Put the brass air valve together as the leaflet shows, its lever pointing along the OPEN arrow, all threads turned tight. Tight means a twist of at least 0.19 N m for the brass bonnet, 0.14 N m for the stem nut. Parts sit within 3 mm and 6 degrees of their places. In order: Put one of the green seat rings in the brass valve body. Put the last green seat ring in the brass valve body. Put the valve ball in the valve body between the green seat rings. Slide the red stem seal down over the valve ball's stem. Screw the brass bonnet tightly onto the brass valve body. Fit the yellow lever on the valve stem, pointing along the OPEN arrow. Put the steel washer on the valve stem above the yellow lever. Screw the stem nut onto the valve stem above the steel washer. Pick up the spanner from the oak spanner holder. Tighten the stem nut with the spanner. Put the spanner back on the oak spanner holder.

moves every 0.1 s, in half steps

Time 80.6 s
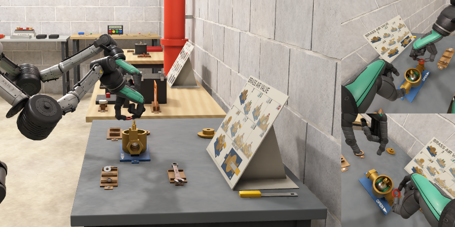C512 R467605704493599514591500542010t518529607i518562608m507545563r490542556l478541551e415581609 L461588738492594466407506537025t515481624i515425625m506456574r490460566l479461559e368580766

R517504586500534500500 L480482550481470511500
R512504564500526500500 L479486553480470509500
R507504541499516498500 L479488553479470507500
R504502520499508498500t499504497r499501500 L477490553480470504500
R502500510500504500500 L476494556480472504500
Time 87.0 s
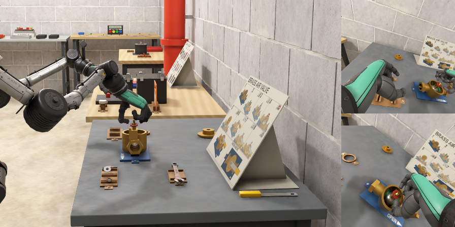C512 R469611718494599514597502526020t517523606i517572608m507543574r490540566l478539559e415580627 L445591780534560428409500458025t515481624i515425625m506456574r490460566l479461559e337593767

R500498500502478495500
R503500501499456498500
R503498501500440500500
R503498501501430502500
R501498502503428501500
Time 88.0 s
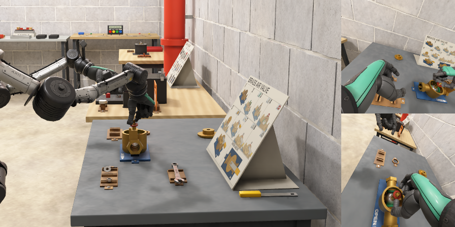C512 R469611718485599504529500596020t517523606i517572608m507543574r490540566l478539559e422571627 L445591780534560428409500458025t515481624i515425625m506456574r490460566l479461559e337593767

R498496501502466499500
hold
hold
hold
hold
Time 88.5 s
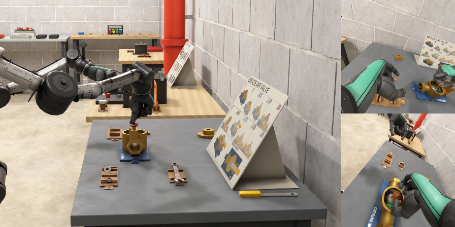C512 R468611718485599502509500600020t517523606i517572608m507543574r490540566l478539559e422569630 L445591780534560428409500458025t515481624i515425625m506456574r490460566l479461559e337593767

R500502500t501503500i500497500
R500502500498502501500t501508500i501492500
R500500500t500506500i500499500
R500498500500500500500t500502499i500498499m500500498r500500499l501500499
Rt500499500i500496500m499500500r500501500l501500500
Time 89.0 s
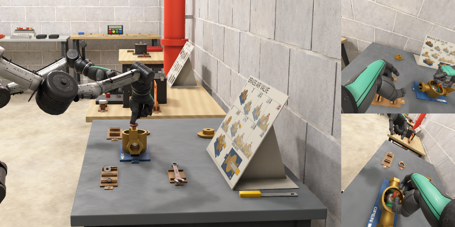C512 R468611718484599501509500600012t517529606i517567607m506543573r490540566l479539559e422569630 L445591780534560428409500458025t515481624i515425625m506456574r490460566l479461559e337593767

Rt501500500r500501500
Rt500503500i500496500m500500501r500500501
Rt500504500i500497500
R500506500t500504500
R500512500t500499500i500499500
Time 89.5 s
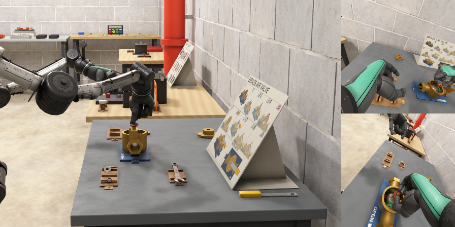C512 R468612718484599501509500600005t517532606i518562608m506543574r490540567l479539559e422569630 L445591780534560428409500458025t515481624i515425625m506456574r490460566l479461559e337593767

R500514500t500501499i500497499m500500499r500500498l500500499
R500514500t500503498i501495498m500500497r500500497l500500497
R499516498t501504498i501495498m500500497r500500497
R501520497t501504499i501496499m500500497r500500497l501500497
R501524497t500502501m500500497r500500497
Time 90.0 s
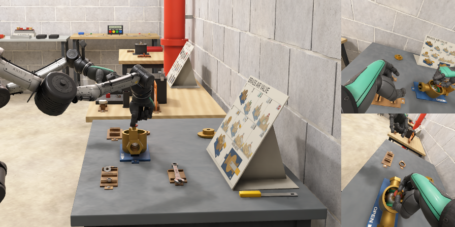C512 R468614719485599502509499600002t518534604i519558606m506543571r490540563l479539556e422570631 L444591780534560428409500458025t515481624i515425625m506456574r490460566l479461559e337592767

R499528498t500501501i500498500m500500497r500500497l500500498
R499536498m500500497l500501498
R501540497i500497501m500501498r500501498
R501546497l500501499
R499550498r500501499
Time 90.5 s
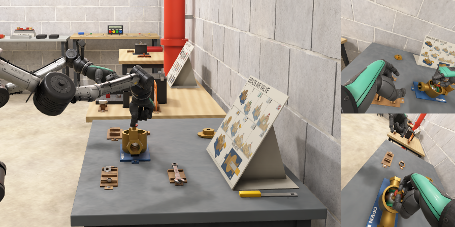C512 R469614719486599503509498600002t518535602i519560604m506544567r490541559l479541553e422570631 L444591779534560428409501458025t515481624i515425625m506456574r490460566l479461559e337592767

R499550498
R501552497
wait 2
Ri500497502
Rt500500501i500499501
R499550498t500499500i500500501
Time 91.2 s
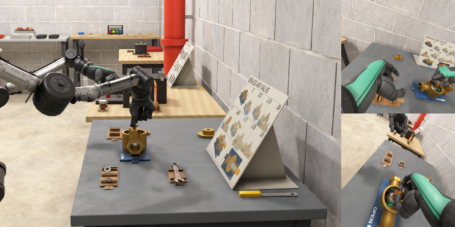C512 R469615719486599504509498600002t518535601i519561603m506544567r490541559l479541553e421570631 L444590779534560428409501458025t515481624i515425625m506456574r490460566l479461559e337593767

Rt500498501i500500501
Rt499497503i499501503
Rt499497504i499502504
R499530498t499494504i499506503m500500501r500500501l500500501
R500498500t499491504i498510503m500499504r500500502l500498503
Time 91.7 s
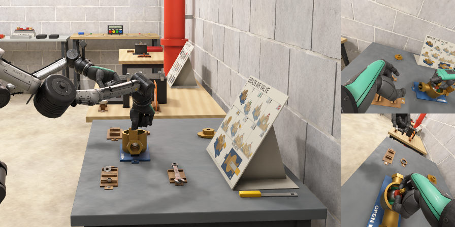C512 R469620719484599502509500600007t518531601i519564604m506544567r490541559l479541553e421571632 L445591780534560428409500458025t515481624i515425625m506456574r490460566l479461559e337593767

R497490499t499488506i498512504m500500506
R497486499t499493504i499504502m500500505r500500502l501498503
R498486501t500498501r500500502l501499502
R500488500t500501500i500498500m500500502
R500488500m500500502r499500502l500500501
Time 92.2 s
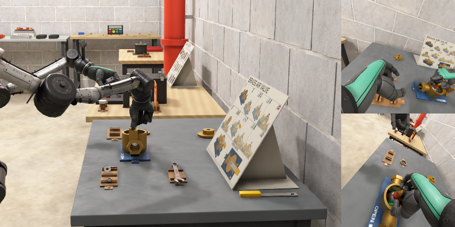C512 R468617718484599501509500600021t517522606i517572607m506544573r491541563l479538557e421571631 L444591780534560428409500458025t515481624i515425625m506456574r490460566l479461559e337593767

R500486500m500500501l500500501
R500486500r500500502
R499488498r500500502l500501501
R499488498
R502490499r500499501
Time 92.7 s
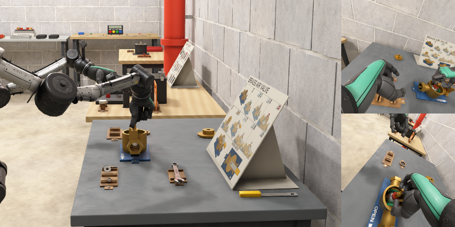C512 R468614718484599501510500600020t517522606i517572607m506544574r490541565l479539559e422570631 L445591780534560428409500458025t515481624i515425625m506456574r490460566l479461559e337593767

R503492501
R500496500
hold
hold
hold
R500506500
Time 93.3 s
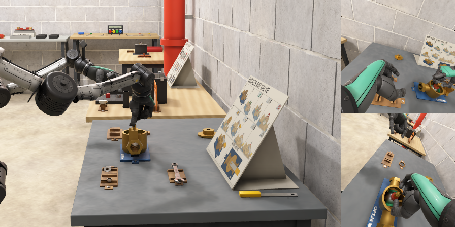C512 R469613718484599501509500600020t517522606i517572607m506544574r490540566l479539559e422569631 L445591780534560428409500458025t515481624i515425625m506456574r490460566l479461559e337593767

R501514502
R501520502
R502520499500504500500
R502512499500528500500e497514473
R501504497500556500500
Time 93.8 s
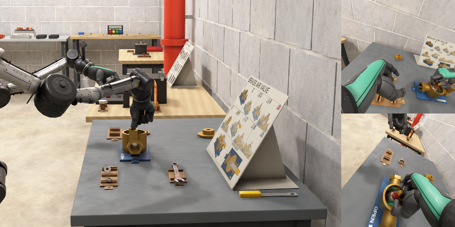C512 R469617719485599502518500598020t517522606i517572607m506544574r490540566l479539559e421571629 L445591780534560428409500458025t515481624i515425625m506456574r490460566l479461559e337593767

R498502496500578500500
R498500496500588500500
R497500499500594500500
R497500499500594500500
R499500498500586500500
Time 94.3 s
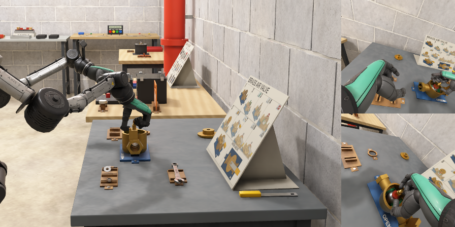C512 R469617718491599513583500556020t517522606i517572607m506544574r490540566l479539559e416580622 L445591780534560428409500458025t515481624i515425625m506456574r490460566l479461559e337593767

R500500500500572500500
R500500500500542500500
hold
R499500498498502501500
hold
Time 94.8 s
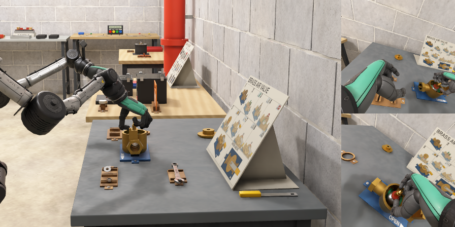C512 R469617718496599516597500526020t517522606i517572607m506544574r490540566l479539559e414582626 L445591780534560428409500458025t515481624i515425625m506456574r490460566l479461559e337593767

hold
Rt500503500i500498500
Rt501508500i501492500
Rt500506500i500498500
R500500500t500502499i500498499m500500498r500500499l500500499
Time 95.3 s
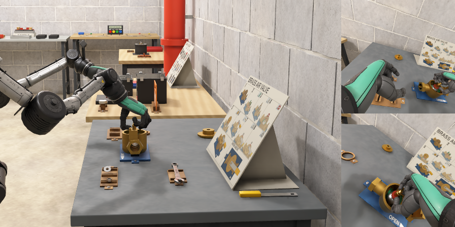C512 R469617718496599515597500526012t517529607i517567607m506544574r490540566l479539559e414582626 L445591780534560428409500458025t515481624i515425625m506456574r490460566l479461559e337593767

Rt500499500i500496500m499500500r500501500l500500501
R500500500500502500500t500501500m500500501l500500501
Rt500503500i500496501m500500501r500500501
R498500501500500500500t500504500i500496500
R500504500
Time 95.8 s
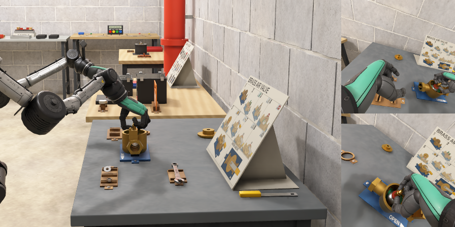C512 R469617718496599515597500525006t517531606i518562608m506543574r490540566l478539560e414582626 L445591780534560428409500458025t515481624i515425625m506456574r490460566l479461559e337593767

R500508500t500501500i500499500
R500512500t500501499i500497499m500500499r500500499l501500499
R500512500t501503498i501495498m500500497r500500497l501500497
R499512498m500500497
R499512498t500501501i500502501m500500502r500500501l500500501
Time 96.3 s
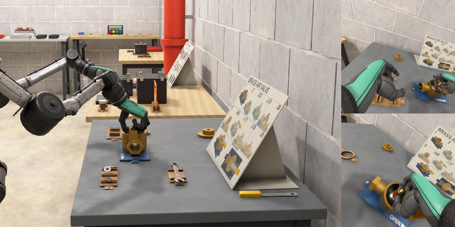C512 R469619718496599515597500525003t518533605i519558606m506543571r490540564l479539557e413583626 L444591780534560428409500458025t515481624i515425625m506456574r490460566l479461559e337593767

R500512500m500500502l500500502
R500512500i499503502m500500502
Rt500500502
hold
hold
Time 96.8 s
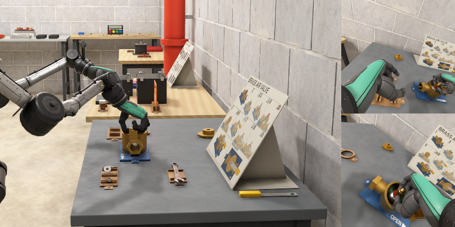C512 R469620718496599516597500525003t517534606i518561608m506543574r490540566l479539559e413583626 L444591780534560428409500458025t515481624i515425625m506456574r490460566l479461559e337593767

hold
hold
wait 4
Rt500499501
hold
hold
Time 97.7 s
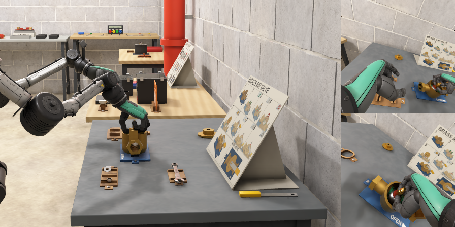C512 R469620718496599515597500525004t518533607i518561608m506543574r490540566l479539559e413583626 L444591780534560428409500458025t515481624i515425625m506456574r490460566l479461559e337593767

hold
hold
Rt500494502i499507501
Rt499488501i498514500
Rt499488499i498515499
Rt499488500i498513500
